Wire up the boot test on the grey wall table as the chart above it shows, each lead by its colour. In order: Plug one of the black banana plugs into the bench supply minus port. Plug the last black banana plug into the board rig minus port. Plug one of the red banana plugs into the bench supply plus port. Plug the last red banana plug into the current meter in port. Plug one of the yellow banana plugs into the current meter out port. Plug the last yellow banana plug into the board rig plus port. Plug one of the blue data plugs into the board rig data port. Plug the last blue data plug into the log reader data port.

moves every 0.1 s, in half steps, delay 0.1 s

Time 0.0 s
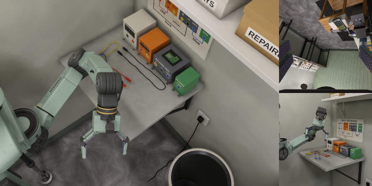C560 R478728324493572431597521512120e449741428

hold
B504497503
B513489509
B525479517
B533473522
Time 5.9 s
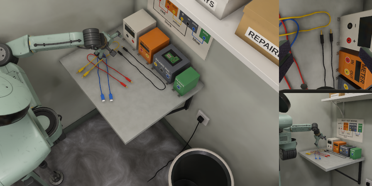C560 R475771475525582551567447552118e371730426

R515524511479498511460
R519532513473500512460
R519534515471500514460
R521534515469498514460
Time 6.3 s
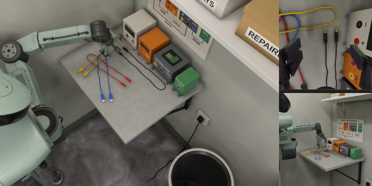C560 R478775477520590539569459559091e379734432

R521534513469498514460
R521534515469500514460
R521534515471500514461
R519530513475498515500
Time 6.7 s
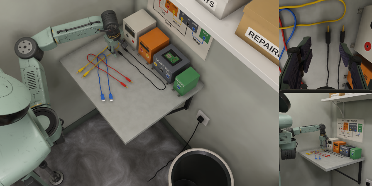C560 R483783481508599515573484567050e392737439

R516528509477498513500e559510515
R510524507484500507500e540502508
R506524504492500506500e520498501
R502524502498500502500e508504502
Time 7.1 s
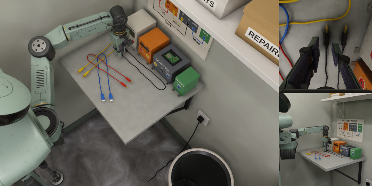C560 R485789483501600500573499569024e404739442

R502524500e500508502
R500518502
R500510502
R500506500
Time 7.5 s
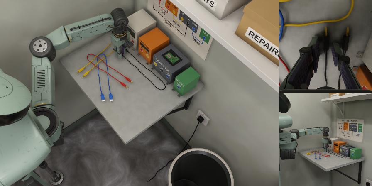C560 R486793483500600500573500569024e405740443

hold
hold
R500502500500500500476
hold
hold
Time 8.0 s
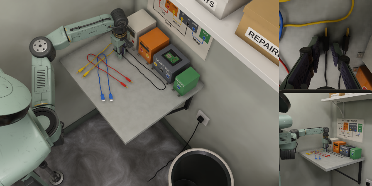C560 R486794483500600500573500569022e405740443

hold
hold
hold
hold
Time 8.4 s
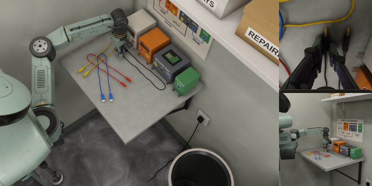C560 R486794483500600500573500569011e405741443

hold
hold
hold
R500492500
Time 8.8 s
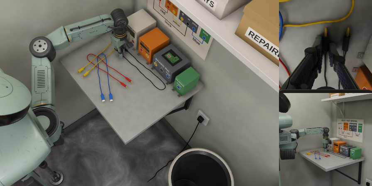C560 R486794483500600500573500569011e405741443

R500480500
R500460500
R500446500500504500500
R498440504500516500500
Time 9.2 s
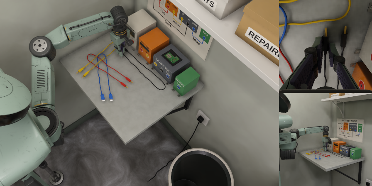C560 R486788483500600500573500568011e405739442

R498446508500532500500e512476495
R495462514500550502500e512484497
R493480518500564502500e510498501
R493494520500574500500e506510504
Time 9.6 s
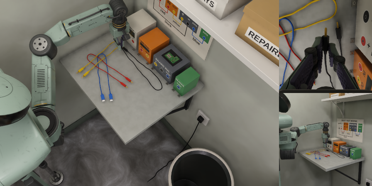C560 R485778485500600500589500547011e408735441

R493498522500578500500e504510502
R493500522502578500500
R493500520502576500500
R491500522502578500500
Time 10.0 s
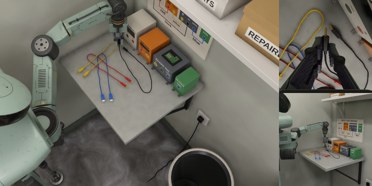C560 R483778489500600500600500494011e409737442

R491500520500578502500e506508502
R491502520500578502500e508504502
R495500520502572500500e506504502
R499506520502560500500e508508502
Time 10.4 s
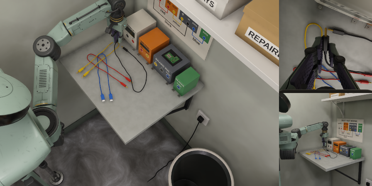C560 R482778493500600500582500442011e410739443

R503512516502542500500
R507520514500524500500
R511524513500510500500
R512522509
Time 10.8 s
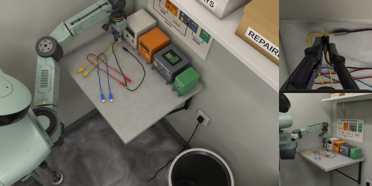C560 R483781497500600500564500423011e412741444

R508514506
hold
R500502500500502500500
hold
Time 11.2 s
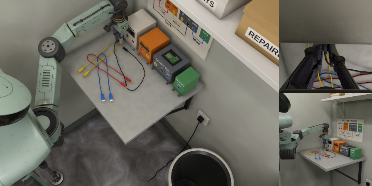C560 R484783498500600500563500423011e414743444

R500500500
hold
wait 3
R504498504
R510498509
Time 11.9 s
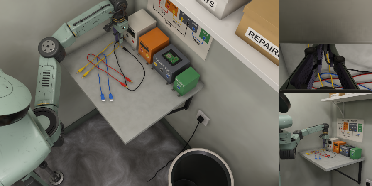C560 R484783498500600500563500422011e414743444

R512498509
R510500507
R508500506
R510500509
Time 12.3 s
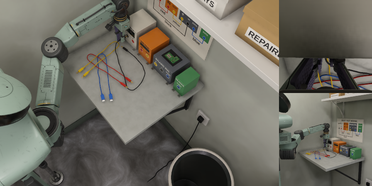C560 R486783499500600500563500422011e417743444

R512500509
R513500511
R515500511
R513500511
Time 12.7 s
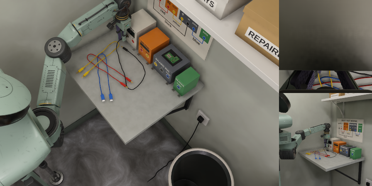C560 R488783501500600499563500422011e421743444

R513500511
R515500511
hold
R508500504
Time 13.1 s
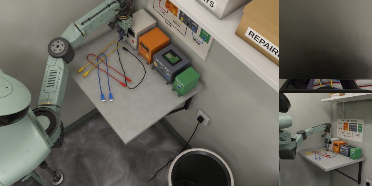C560 R489783502499600499563500422011e424743444

R502500500
R498500498
R498500496
hold
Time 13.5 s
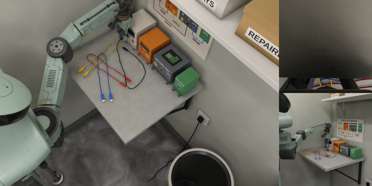C560 R489783502500600500563500422011e423743444

hold
R498498498498500500517
hold
hold
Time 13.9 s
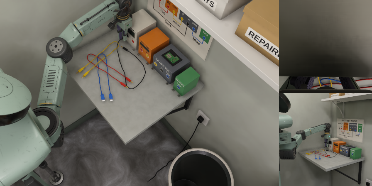C560 R489783502500600500563500423015e422743444

hold
hold
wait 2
R498492498
R496482496e496482496
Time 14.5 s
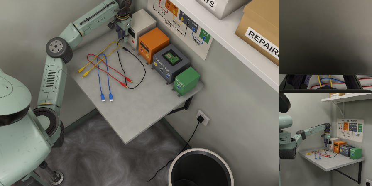C560 R489783502500600500563500422028e422743444

R488466491
R479458485500498500500
R475464483502490500500
R477476485504476498500
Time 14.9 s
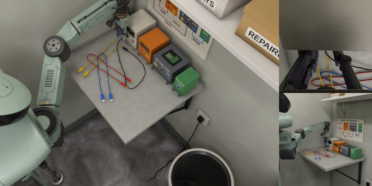C560 R487778500500600500563500422028e420739443

R485488489504458496500
R488496495506442492500
R492500500507432490500e464492494
R492502500507426488500
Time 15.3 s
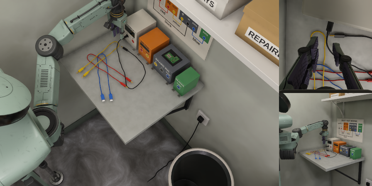C560 R483774497502600503578501438028e412738443

R492500500507422486500
R492500500507422484500
R492500500505422484500e466492492
R492500500505426482500e467488490
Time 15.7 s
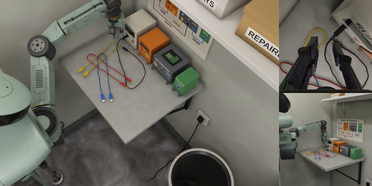C560 R481774497507599512600494494028e404737442

R492500500505424480500e465490490
R492502500503426478500e466498492
R494504498501432478500e470498492
R494506498501440480500
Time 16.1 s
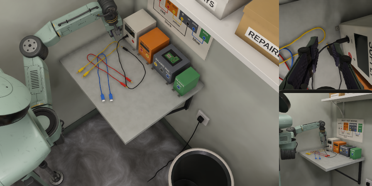C560 R479774497511597521587480545028e397735440

R494504500501454486500
R498502500501472490500
hold
hold
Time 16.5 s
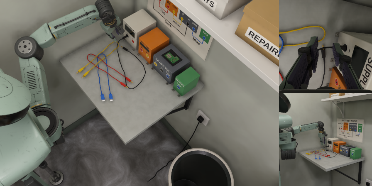C560 R478775497513596526566472570028e393735438

R500500500498500500500
hold
R500500500500500500500
hold
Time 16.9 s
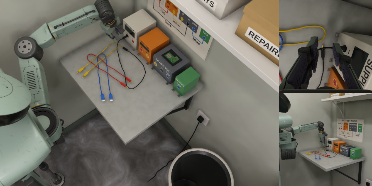C560 R478775497514596525563472572028e393735439

B500494500
B500485500
B500475500
B501471500
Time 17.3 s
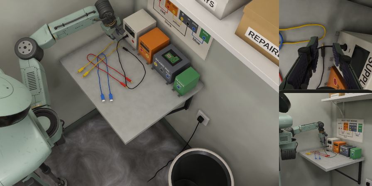C560 R480775495514596526563471572028e394735436

B501472500
B501480500
hold
hold
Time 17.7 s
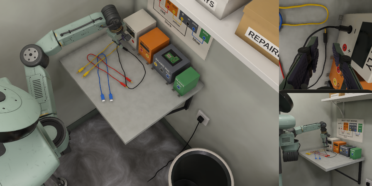C560 R487775486514596526563471572028e401735428

hold
R502506502498502502500 B500499500
R508514502494504504500
R514530507488506505500
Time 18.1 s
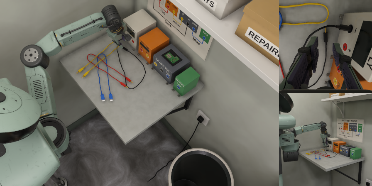C560 R487775487514596526563471572028e401736428

R515542511481510509500
R517548511479512511500
R518548509479512509500
R514542509486508507500
